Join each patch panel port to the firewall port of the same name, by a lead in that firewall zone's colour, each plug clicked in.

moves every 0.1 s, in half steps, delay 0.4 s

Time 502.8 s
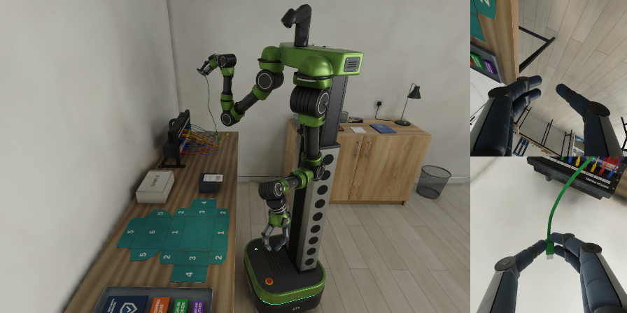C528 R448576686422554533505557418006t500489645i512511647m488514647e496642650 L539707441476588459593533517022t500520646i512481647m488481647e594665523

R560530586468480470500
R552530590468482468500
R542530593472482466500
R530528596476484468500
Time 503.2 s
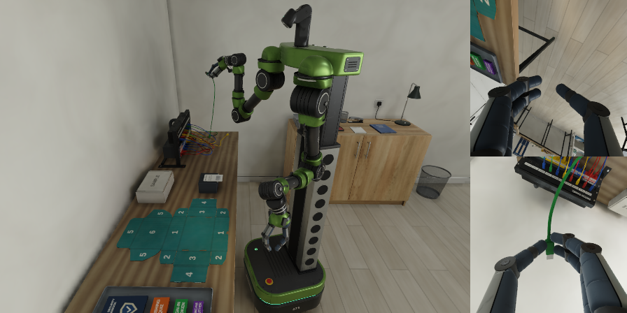C528 R460583696422561514519544412006t500489645i512511647m488514647e512642665 L539707441476588459593533517022t500520646i512481647m488481647e594665523

R517526599480486469500
R509522601486488473500
R501516596488490477500
R500512590491490481500
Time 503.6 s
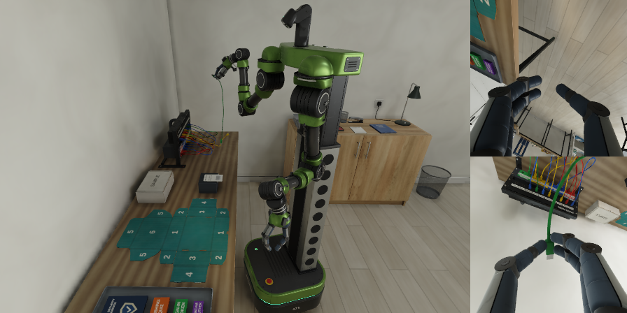C528 R469589710433574494535524409006t500489645i512511647m488514647e521634678 L539707441476588459593533517022t500520646i512481647m488481647e594665523

R499510580493490483500
R499508568497492486500
R498506554499492490500
R499504542
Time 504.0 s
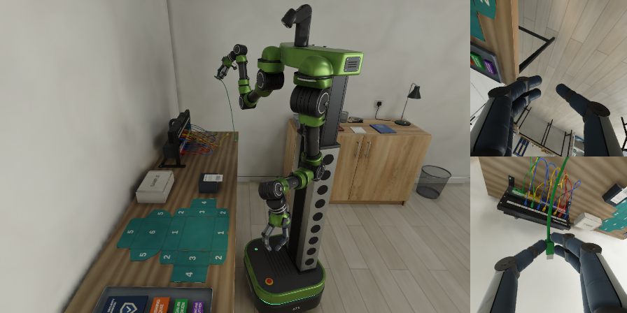C528 R471593726447582481544508411006t500489645i512511647m488514647e522625685 L539707441476588459593533517022t500520646i512481647m488481647e594665523

R500504530500496496500
hold
hold
R504498502
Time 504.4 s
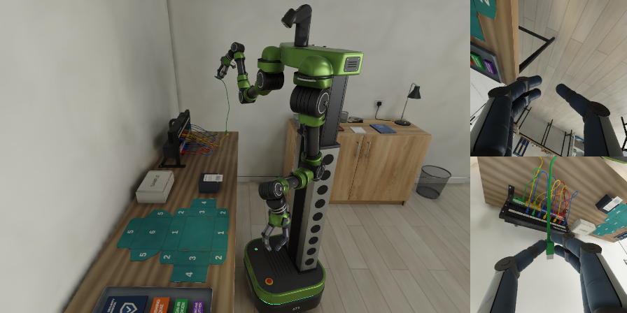C528 R471595738455586475549501413006t500489645i512511647m488514647e521617690 L539707441476588458593533517022t500520646i512481647m488481647e594665523

hold
hold
R502498498
hold
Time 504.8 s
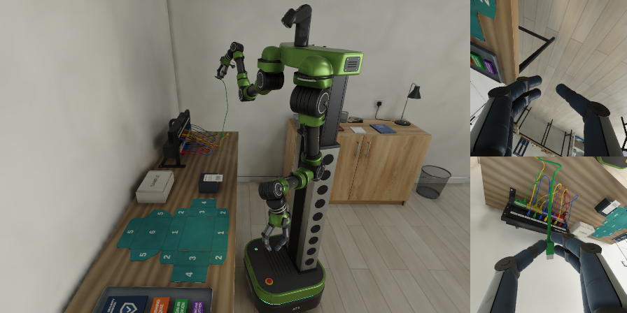C528 R471596742457587474551500414006t500489645i512511647m488514647e521614691 L539707441476588458593533517022t500520646i512481647m488481647e594665523

R502498496
R500496494
hold
hold
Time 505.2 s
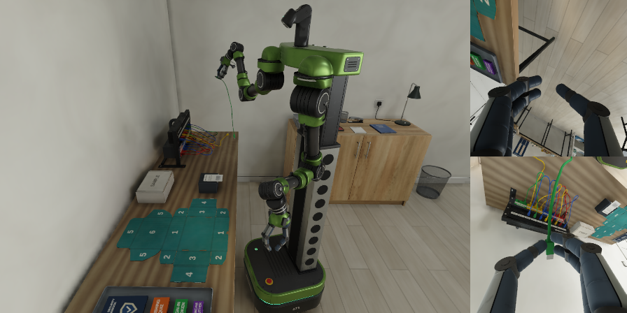C528 R471596743457587474551500414006t500489645i512511647m488514647e521614691 L539707441476588458593533517022t500520646i512481647m488481647e594665523

R502498496
hold
hold
hold
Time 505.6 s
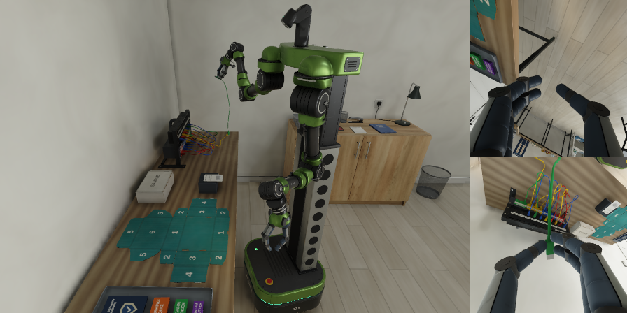C528 R471596742457587474551500414006t500489645i512511647m488514647e521614691 L539707441476588458593533517022t500520646i512481647m488481647e594665523

B499495500
B497486500
B494474500
B491463500
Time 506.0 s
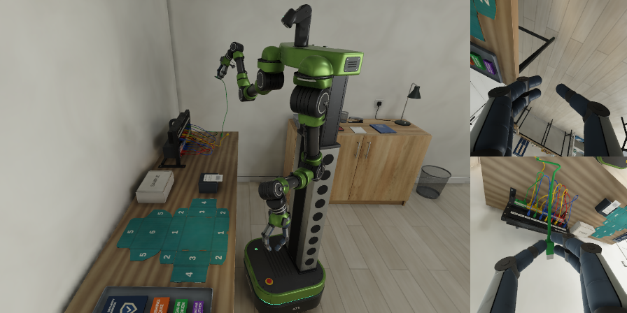C528 R470596742457587474551500414006t500489645i512511647m488514647e521615691 L539707441476588458593533517022t500520646i512481647m488481647e594665523

B488453499
B487447499
B487445499
B487446500
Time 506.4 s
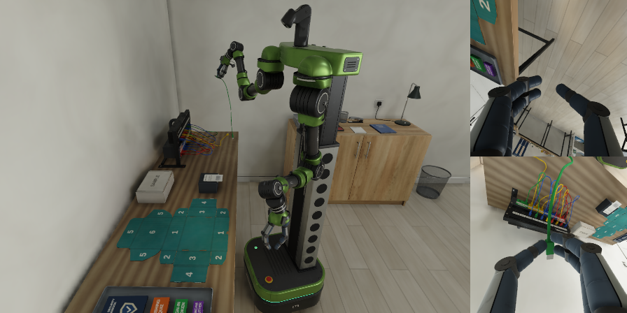C528 R470595746457587475551500414006t500489645i512511647m488514647e521615696 L539708445476588459593533517022t500520646i512481647m488481647e594665528

B487449500
B489455500
B491463499
B494473499
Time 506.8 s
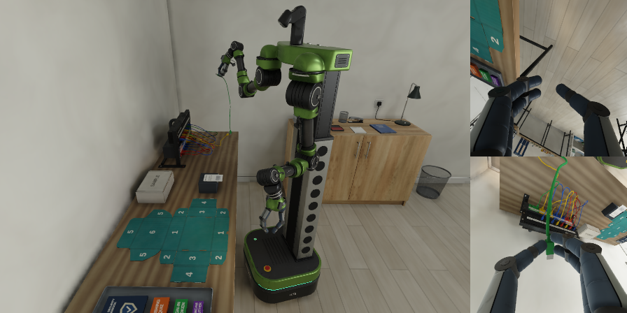C528 R471596770457587474551500414006t500489645i512511647m488514647e521615718 L538707468476588458593533517022t500520646i512481647m488481647e594665550

B497485500
hold
hold
hold
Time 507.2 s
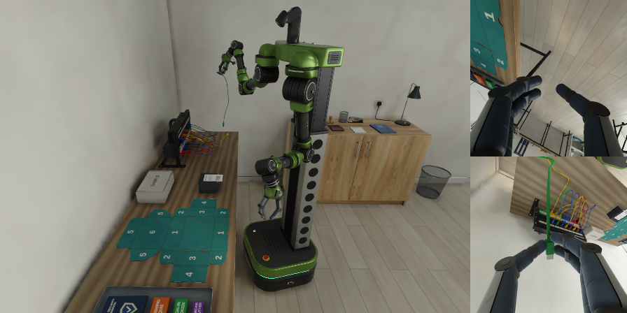C528 R471596790457587474551500414006t500489645i512511647m488514647e521615738 L538707488476588458593533516022t500520646i512481647m488481647e593665570

hold
hold
hold
hold
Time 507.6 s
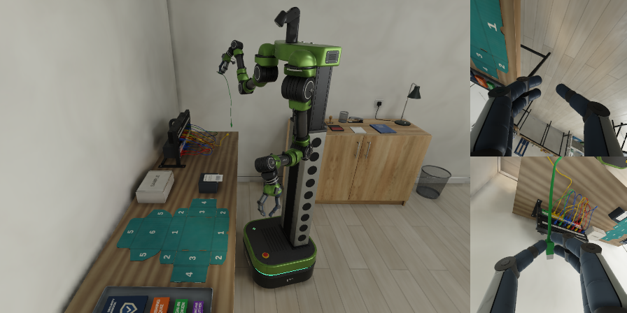C528 R471596793457587474551500414006t500489645i512511647m488514647e521615742 L538707492476588459593533517022t500520646i512481647m488481647e593665574

hold
hold
hold
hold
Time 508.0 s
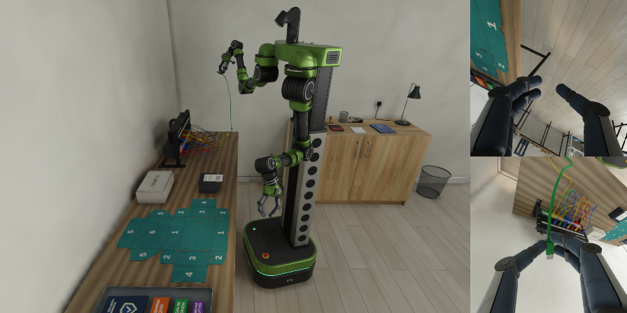C528 R471596793457587474551500414006t500489645i512511647m488514647e521614742 L538707492476588458593533516022t500520646i512481647m488481647e593665574

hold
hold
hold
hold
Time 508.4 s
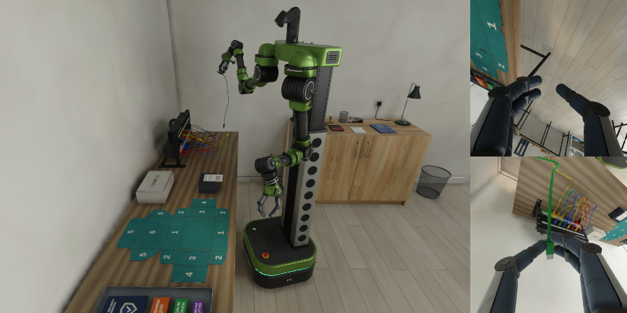C528 R471595793457587475551500414006t500489645i512511647m488514647e521615742 L538707491476588459593533517022t500520646i512481647m488481647e593665574

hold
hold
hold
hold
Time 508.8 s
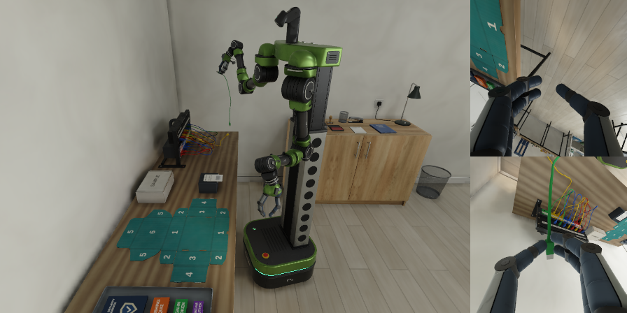C528 R471596793457587474551500414006t500489645i512511647m488514647e521615742 L538707492476588459593533516022t500520646i512481647m488481647e593665574

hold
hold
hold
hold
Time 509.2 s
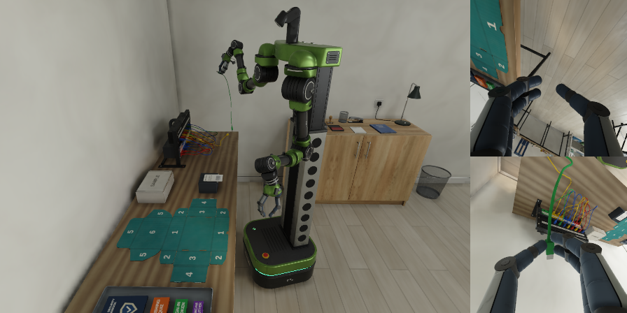C528 R471596793457587475551500414006t500489645i512511647m488514647e521615742 L538707492476588459593533517022t500520646i512481647m488481647e593665574

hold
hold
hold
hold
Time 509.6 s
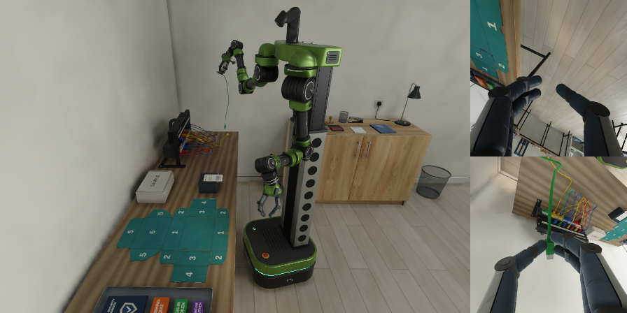C528 R471596793457587475551500414006t500489645i512511647m488514647e521615742 L538707492476588459593533517022t500520646i512481647m488481647e593665574

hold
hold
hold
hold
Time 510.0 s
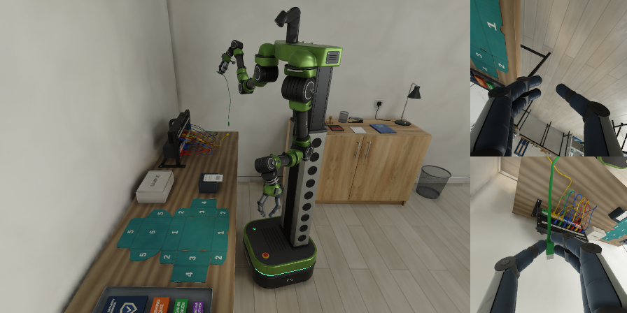C528 R471596793457587475551500414006t500489645i512511647m488514647e521615742 L538707492476588459593533517022t500520646i512481647m488481647e593665574

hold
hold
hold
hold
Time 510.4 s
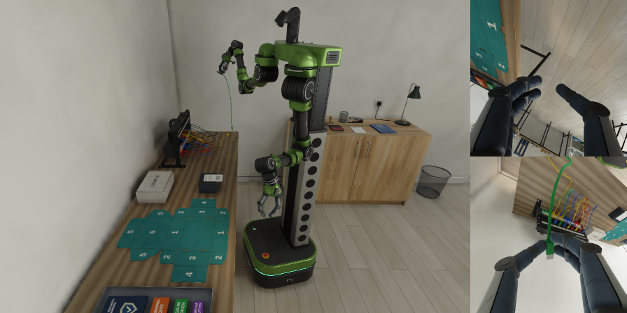C528 R471596793457587475551500414006t500489645i512511647m488514647e521615742 L538707492476588459593533517022t500520646i512481647m488481647e593665574

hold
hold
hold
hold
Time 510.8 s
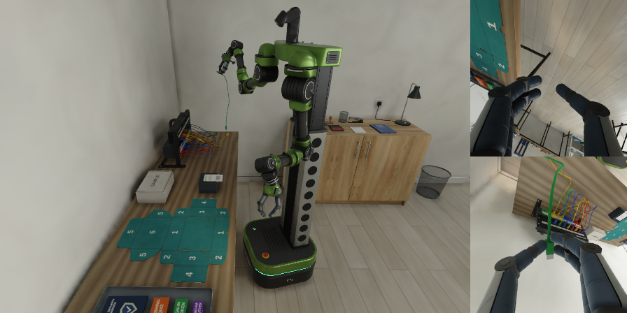C528 R471596793457587475551500414006t500489645i512511647m488514647e521615742 L538707492476588459593533517022t500520646i512481647m488481647e593665574

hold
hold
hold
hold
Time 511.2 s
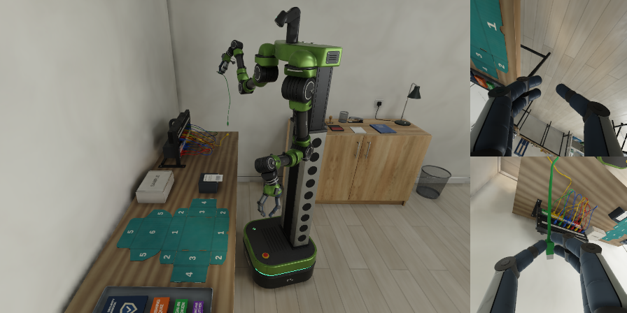C528 R471596793457587475551500414006t500489645i512511647m488514647e521615742 L538707492476588459593533517022t500520646i512481647m488481647e593665574

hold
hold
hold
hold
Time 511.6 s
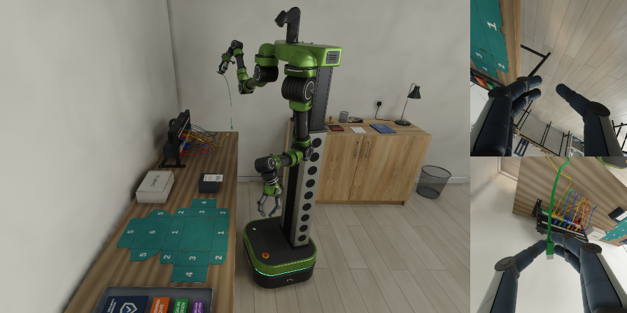C528 R471596793457587475551500414006t500489645i512511647m488514647e521615742 L538707492476588459593533517022t500520646i512481647m488481647e593665574

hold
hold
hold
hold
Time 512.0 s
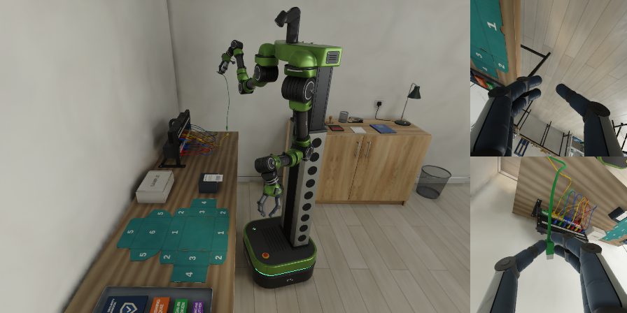C528 R471596793457587475551500414006t500489645i512511647m488514647e521615742 L538707492476588459593533517022t500520646i512481647m488481647e593665574

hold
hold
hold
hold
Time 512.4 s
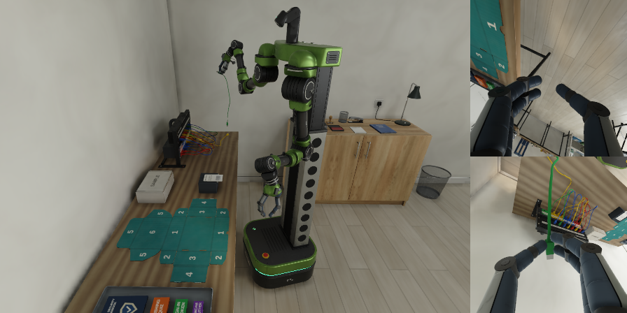C528 R471596793457587475551500414006t500489645i512511647m488514647e521615742 L538707492476588459593533517022t500520646i512481647m488481647e593665574

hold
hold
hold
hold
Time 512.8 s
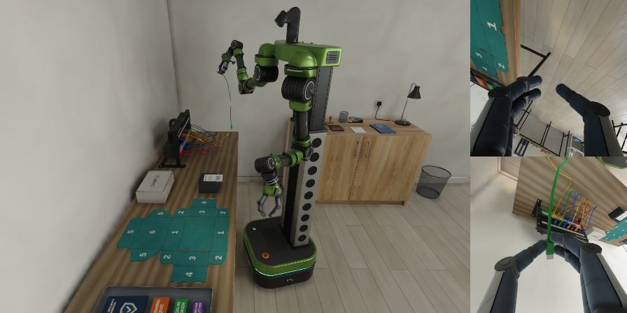C528 R471596793457587475551500414006t500489645i512511647m488514647e521615742 L538707492476588459593533517022t500520646i512481647m488481647e593665574

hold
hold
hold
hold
